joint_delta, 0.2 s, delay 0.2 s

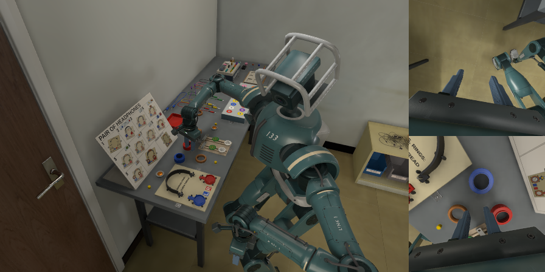R joints 74 72 -82 124 -98 87 16, 366 -293 66, 2 0 -100, 58 -81 1, 30. L joints 75 82 -85 136 81 -84 19, 303 298 66, 1 0 -100, -59 -81 0, 57. Torso joints 345. Base. Camera 518 716 950, -17 -76 -62, -97 22 0

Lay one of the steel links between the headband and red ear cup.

R456740493580513424243500 B500500500
